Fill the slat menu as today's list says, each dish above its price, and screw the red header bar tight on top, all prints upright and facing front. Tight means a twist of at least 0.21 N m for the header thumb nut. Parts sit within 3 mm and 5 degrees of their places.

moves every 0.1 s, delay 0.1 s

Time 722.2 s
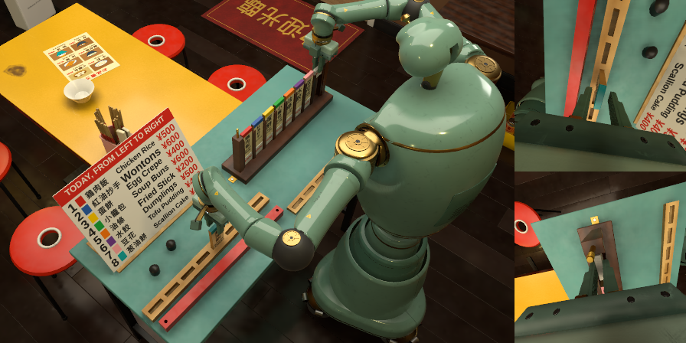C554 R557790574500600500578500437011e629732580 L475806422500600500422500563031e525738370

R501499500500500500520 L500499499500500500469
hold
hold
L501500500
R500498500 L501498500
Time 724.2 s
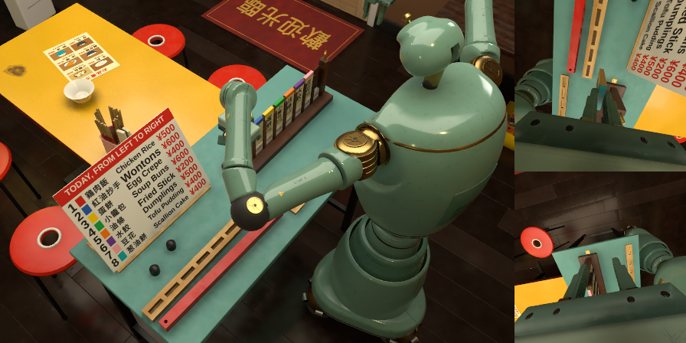C554 R602748590499600500578501438044e673709581 L497769467500600499422500563011e498738399

L532495544e478504550
R501500500 L532494544e483492552
L533493544501500500500e488484552
L533493543e492485551
L532494543e496488553
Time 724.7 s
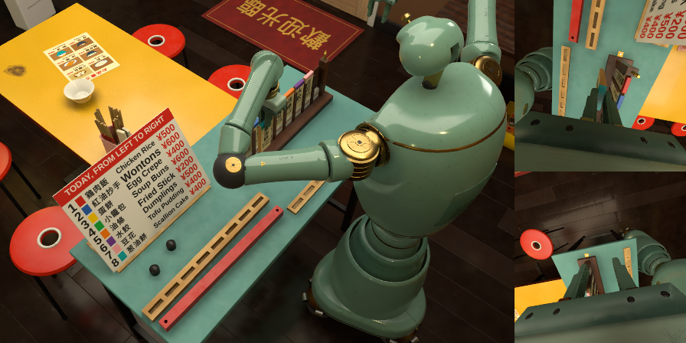C554 R604749591500600500578500438044e674709581 L514766491500600499422500563011e489734428

L532494544
L533494544
L533494544
L532494543
L532494543e517494550
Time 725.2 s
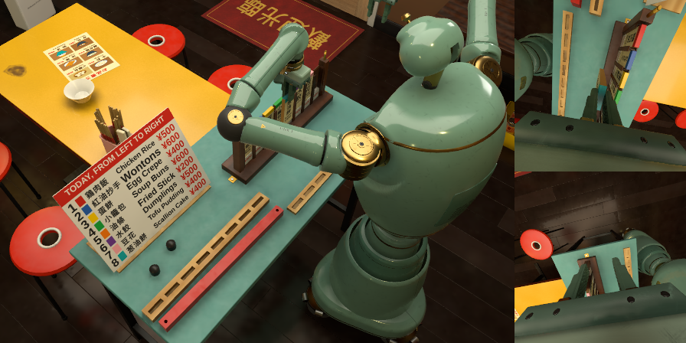C554 R604748591500600500578500438044e674709581 L532763516500600499422501563011e492727459

L532494543e521496549
L532494544e525494547
L532494544e528495544
L532494544e532497543
L532494544
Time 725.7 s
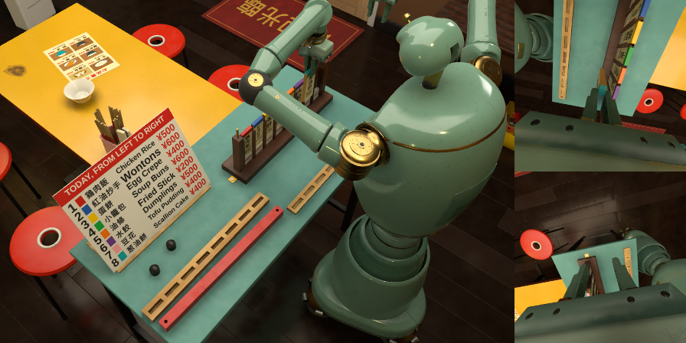C554 R604748591500600500578500438044e674709581 L550760540500600499422501563011e507724485

L531494545
L528494545
L518496548
L506498550
L494500543
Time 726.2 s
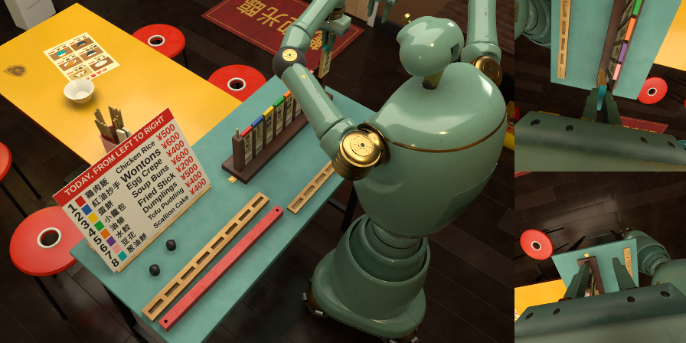C554 R604748591500600500578500438044e674709581 L562757566501600498422501563011e531722504

L487501532
L489501517501500500500
hold
hold
hold
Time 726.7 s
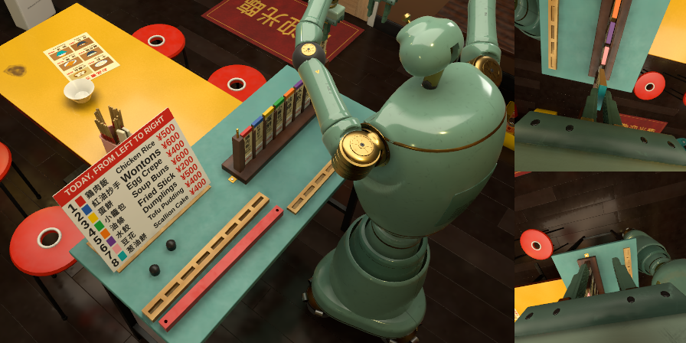C554 R604748591500600500578500438044e674709581 L559758575500600499422501563011e539723508

hold
hold
L500513499
L500526499
L499530499500500501500
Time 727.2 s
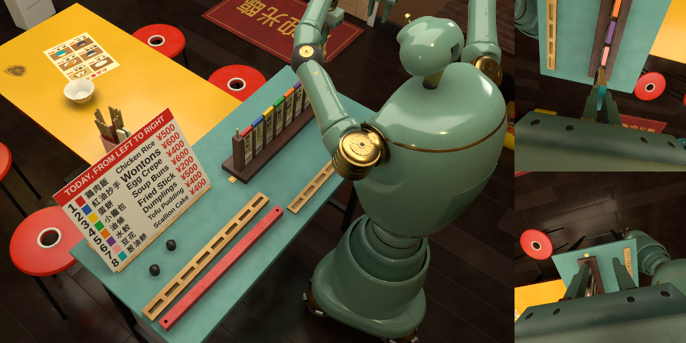C554 R604748591500600500578500438044e674709581 L559764575501600499422501563011e537727508

L499531499e493526500
L500539499e493532499
L501547499e493532498
L500543500
L500533500500500500520
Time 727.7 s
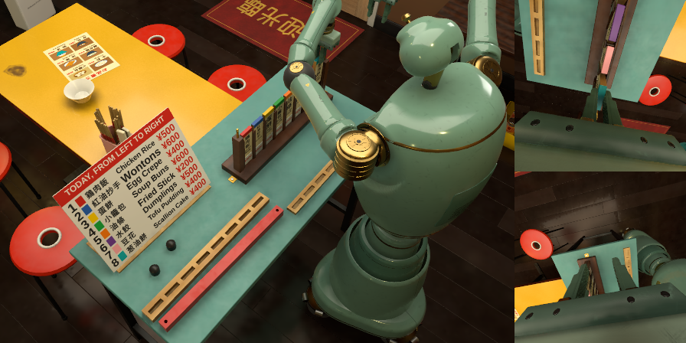C554 R604749591500600500578500438044e674709581 L559786575500600499422500563011e534742508

L501516499
hold
hold
L500498499
L500489499
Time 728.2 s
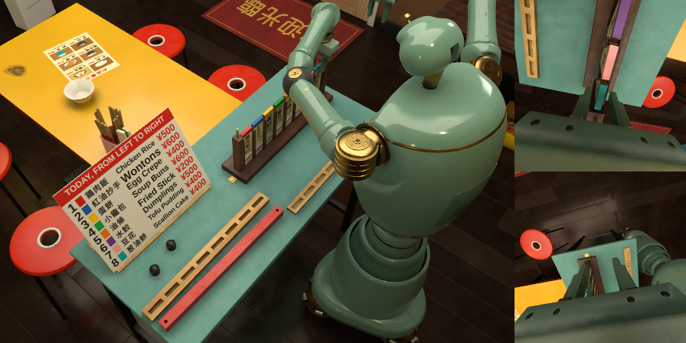C554 R604748591500600500578500438044e674709581 L559790575500600499422500563031e534745507

L499478498
L495468489
L490465478501500500522
L484471466
R497498498 L479482456
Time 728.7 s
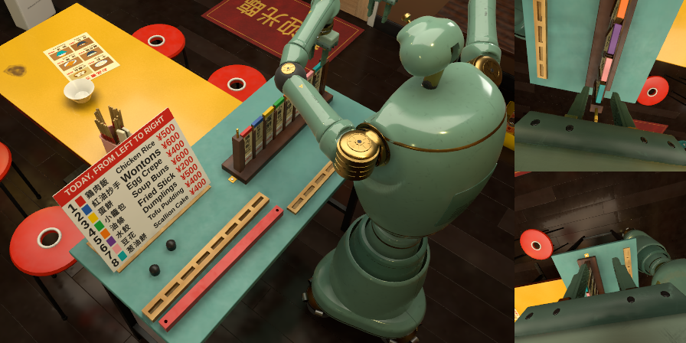C554 R604749591500600500578500438044e674709581 L554775566499600501422499563053e523736502

R486496496 L477490451
R472496493 L477495451499501499500
R460502490 L477499451e464500461
R454508488 L476500450e468502460
R461513489 L477500450e471500457
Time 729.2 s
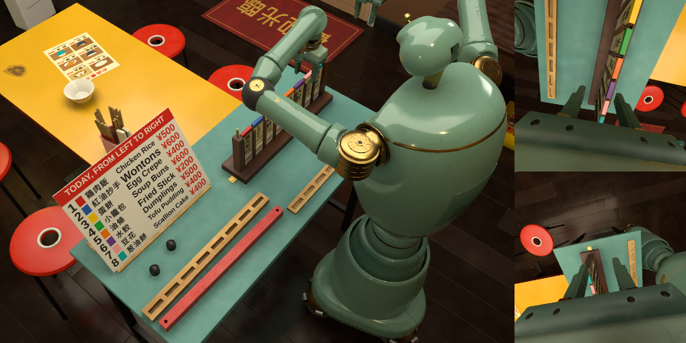C554 R587749587500600500578500438044e658708581 L542772539500600502423499564053e502734480

R472515492 L477500449e473499453
R486509496 L478500449e477500452
L478500450e481501451
R500500500 L477500450e484502447
L477500449e488502444
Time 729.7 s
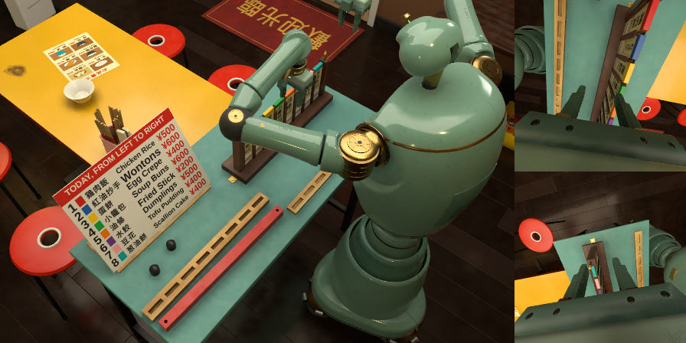C554 R579753585500600500578500438044e651710581 L529772511500600501423499564053e490735452

L477500449e493502443
L477500450498501500500
L477500450
L477500450
L477500450
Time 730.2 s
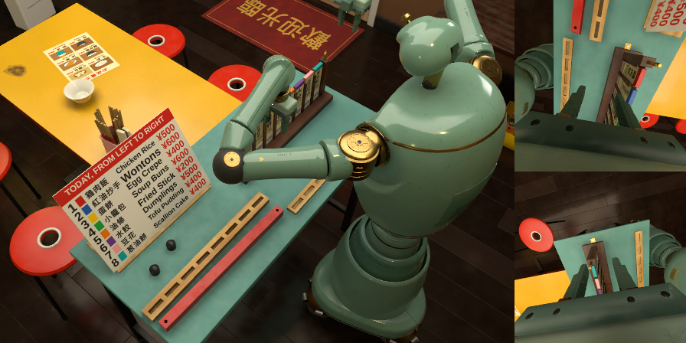C554 R579753585500600500578500438044e651710581 L516772484500600501423499564053e490736419

L477500449
L477501450
L477503450
L477506450499501500500
L477509450
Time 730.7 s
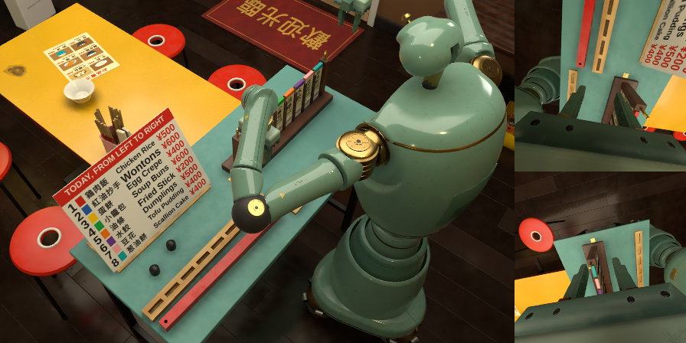C554 R579753585500600500578500438044e651710581 L504774457500600500424500565053e506736386

L478514451
L479520453e539508465
L481525456e535513473
L481530458e532517478
L483534461
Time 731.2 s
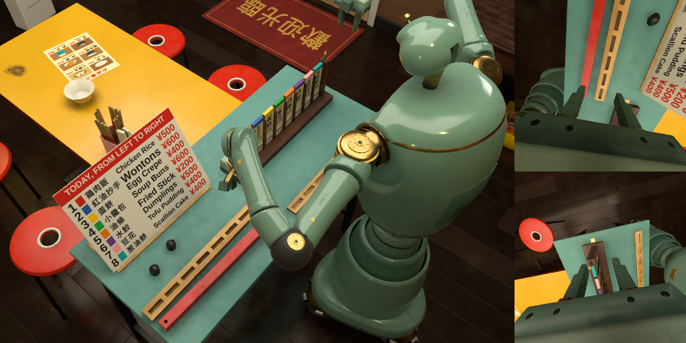C554 R579753585500600500578500438044e651710581 L492786432500600501424500565053e527741369

L485538463
L486540466e522521491
L487541468500501500500e519524494
Re500500500 L488542469e516524497
L488542470e513523500
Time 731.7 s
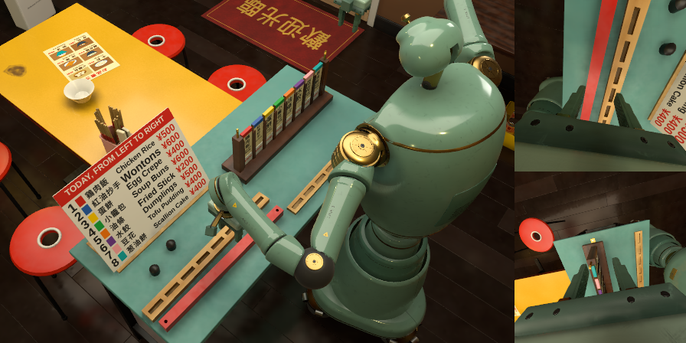C554 R579753585500600500578500438044e651710581 L485808414501600501425500566053e538753364

L490537476e510521501
L493529483e506516502
L497516491e504509501
hold
L500500499
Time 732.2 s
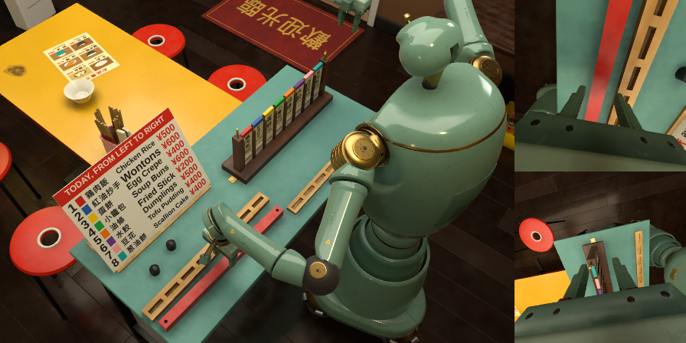C554 R579753585500600500578500438044e651710581 L481821406500600501425500566053e541760365

hold
L500502500500500500493
L501511499
L502521498
L501523499e502511503
L501519500e501512504
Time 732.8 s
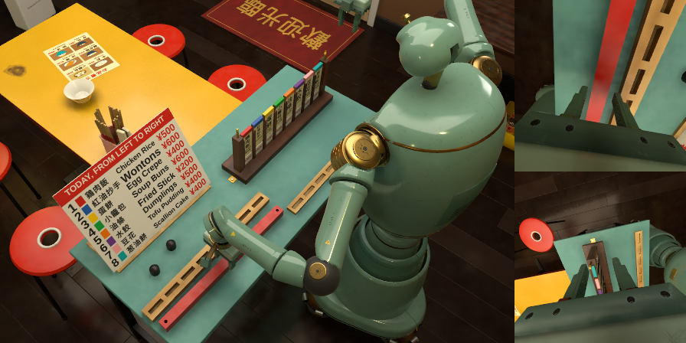C554 R579753585500600500578500438044e651710581 L482827405500600500425500566046e542763366

L501510500e501506502
Le500502501
L500500500
L500500500500500500460
L500500500499500500460
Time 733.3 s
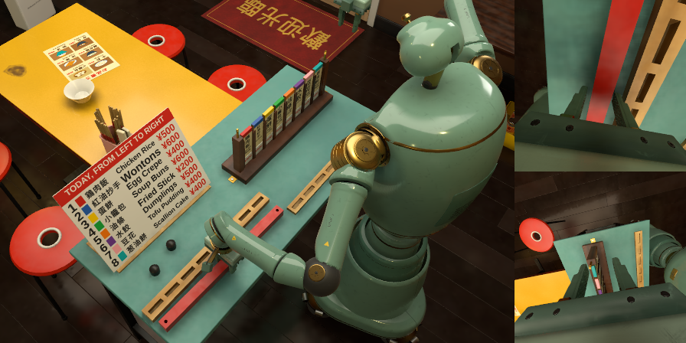C554 R579753585500600500578500438044e651710581 L482831405500600500425500566046e542765366

L501499499500500500463
L501500499500500500500
hold
hold
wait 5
L500489500
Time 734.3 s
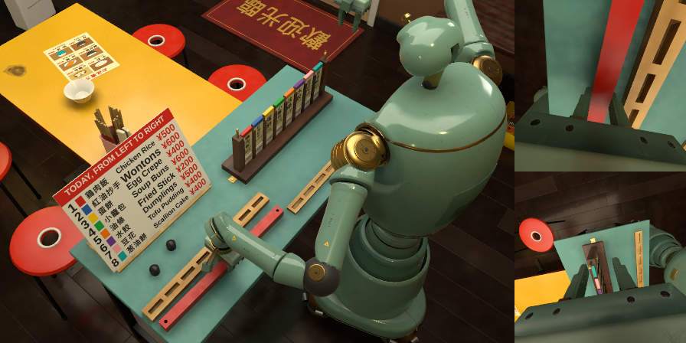C554 R579753585500600500578500438044e651710581 L482831405500600500425500566030e542764366

L500477500e500489496
L500465500500505500500e500488496
L500458500500510500500e500484495
L500458500500514500500e498483496
L500464501500517500500e496486498
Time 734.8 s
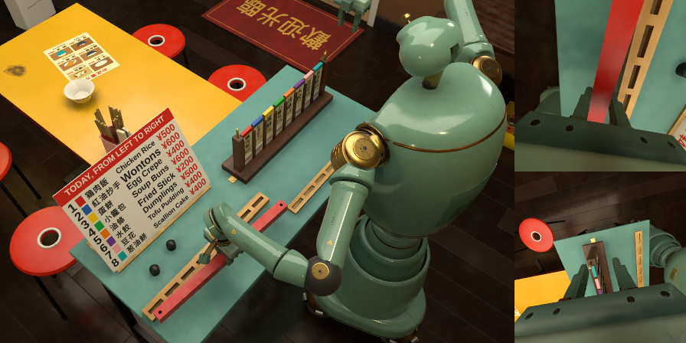C554 R579753585500600500578500438044e651710581 L482815405500600500432500573030e542757364

L500470502500518500500e496489499
L500474501499519500500e496491499
L501477501500519500500e496493500
L501481503500518500500e496496500
L500482503500518500500
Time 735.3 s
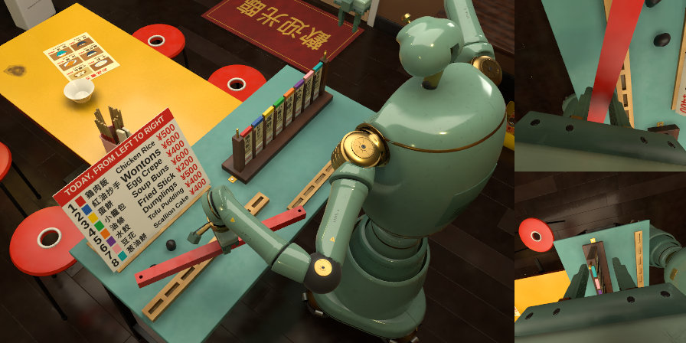C554 R579753585500600500578500438044e651710581 L482800406500600500462500593030e540753364

L501483503500518500500
L501484503500517500500
L501485503500518500500
L502486503500518500500e497499501
L502486504500518500500e496502502
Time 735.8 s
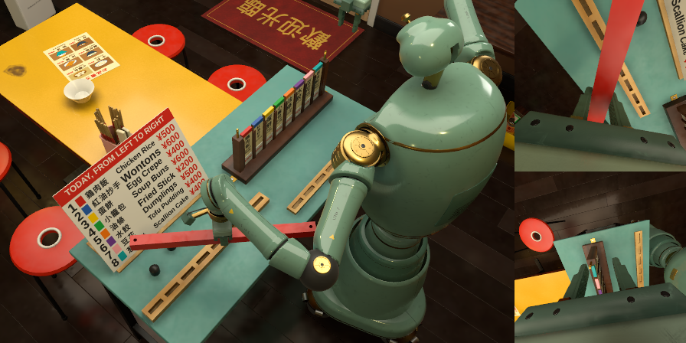C554 R579753585500600500578500438044e651710581 L483791408500600500498500600030e539750364

L501486506500518500500
L502486507500518500500
L503486507500518500500
L503485507500518500500
L502484508500518500500e494487501
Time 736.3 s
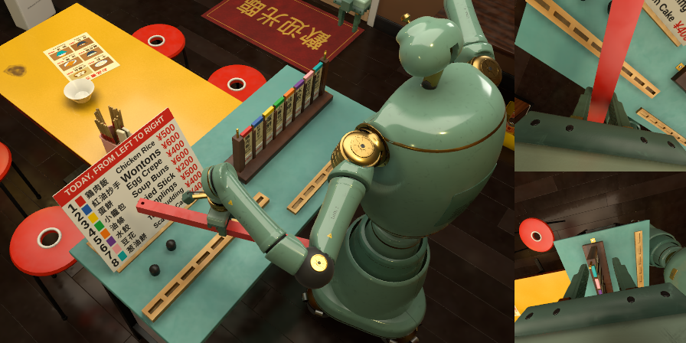C554 R579753585500600500578500438044e651710581 L484784412500600500534500594030e535748365

L503484509500518500500e497484499
L505484513500518500500e493486502
L506485518500518500500e490489504
L507484523501518500500e489484505
L510483528501518500500e485485508
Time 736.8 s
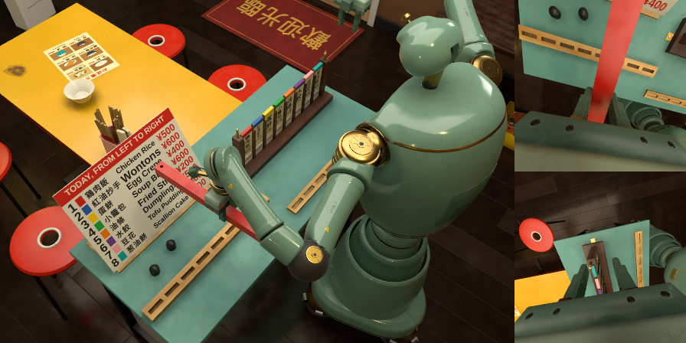C554 R579753585500600500578500438044e651710581 L486776419500600499565500576030e531740367

L513483535500518500500e480485511
L516486541500518500500e476484515
L520489546500518500500e471490520
L522491548501518500500e466498527
L523494549501519500500
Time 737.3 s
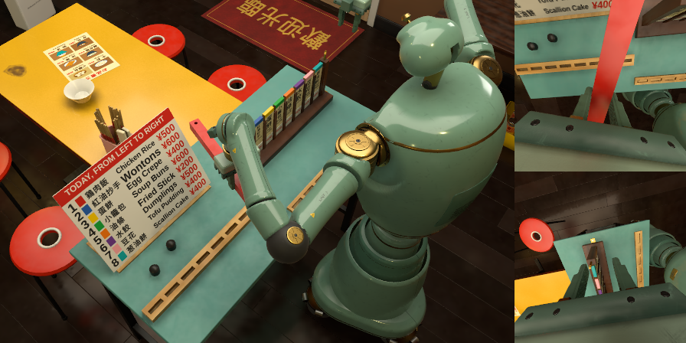C554 R579753585500600500578500438044e651710581 L495769441500600499588500548030e515734377

L524496549500519500500
L526498549500518500500
L525498549501518500500
L525498549501518500500
L526498549501518500500e475501562
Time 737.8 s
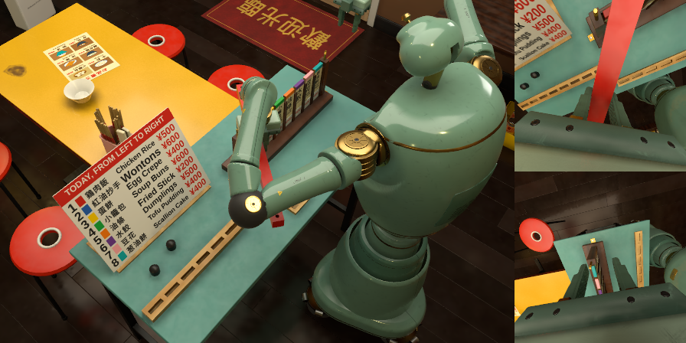C554 R579753585500600500578500438044e651710581 L508768468500600499599500514030e495738405

L526499550501519500500e482493561
L526498550501519500500e488488559
L526498548501518500500e494488558
L526498548501518500500
L525499548501518500500
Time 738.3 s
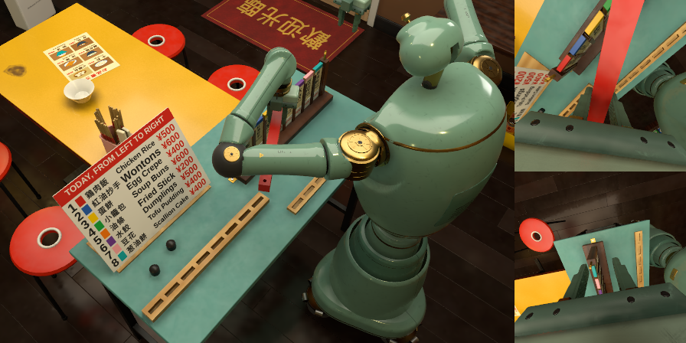C554 R579753585500600500578500438044e651710581 L522767495500600499597500478030e488733439

L525500549501518500500
L525501549501518500500
L524502548501518500500e516499551
L520505540501516500500e516498540
L515506529501513501500
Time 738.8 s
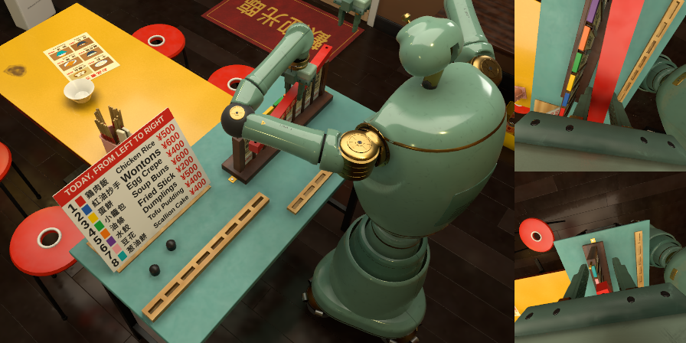C554 R579753585500600500578500438044e651710581 L536769522501600499583499445030e495734468

L508504515501507501500
hold
hold
L499499500
L498499501
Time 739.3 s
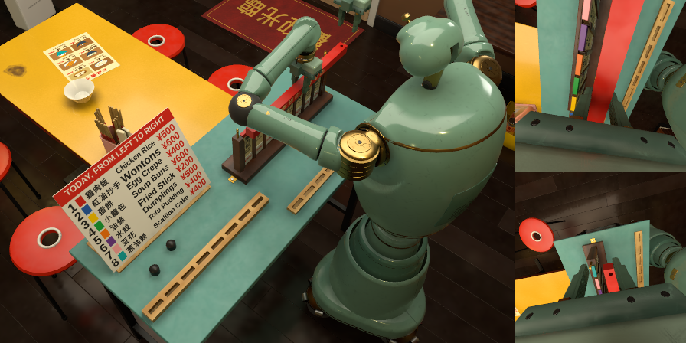C554 R579753585500600500578500438044e651710581 L539770528500600500578500437030e497735472

L492500506
L485501511
L479502515499500500500
L477503517499500501500
L483506512
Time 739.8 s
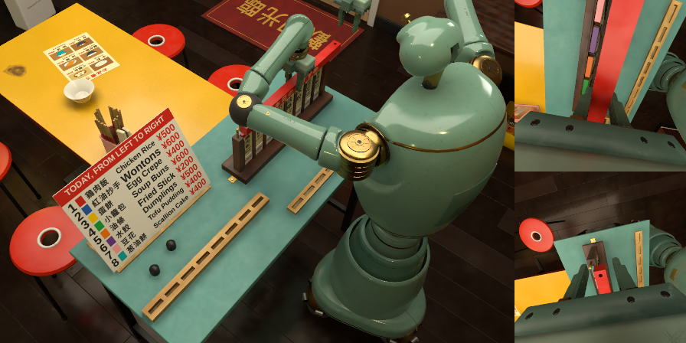C554 R579753585500600500578500438044e651710581 L531772534500600499578499437030e498737474

L490508507
hold
hold
L501499499
hold
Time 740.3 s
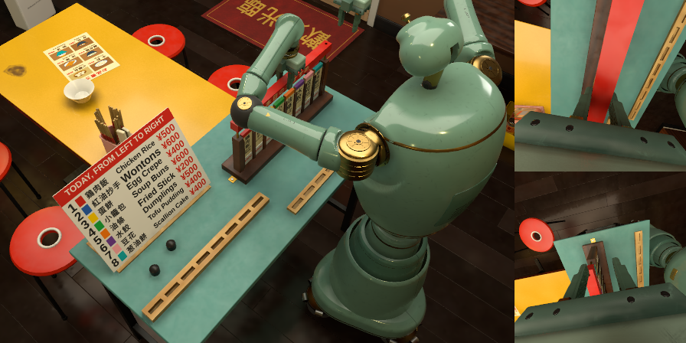C554 R579753585500600500578500438044e651710581 L528774536499600499578500437030e498740474

hold
hold
hold
L501498500
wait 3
L501500500
L501502500501501499500
L501503500
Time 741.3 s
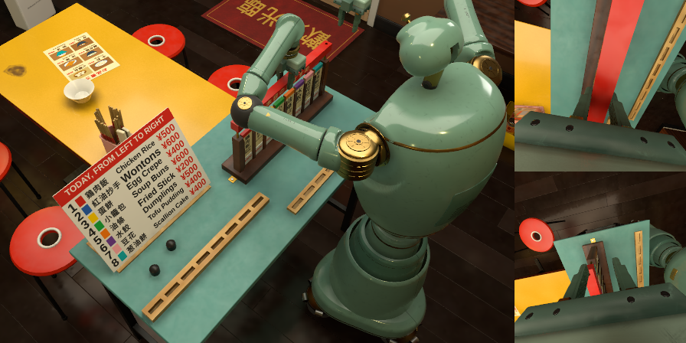C554 R579753585500600500578500438044e651710581 L528775537500600500578500437030e498741474

L500504500500500500500
L501504500
L501504499
hold
hold
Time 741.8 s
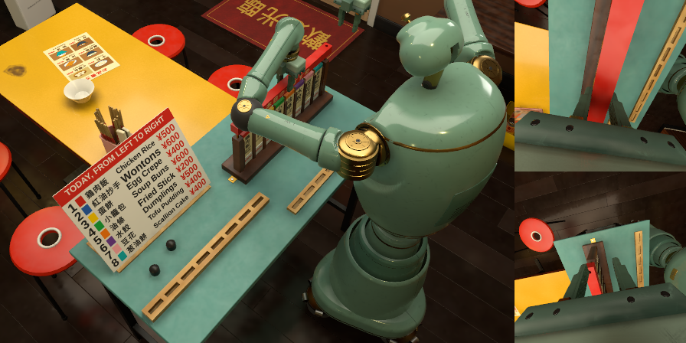C554 R579753585500600500578500438044e651710581 L528777537500600499578500437030e498743474

hold
L500507500
L500515500
L501518499
L501517499500500500523
R501499499 L500509499
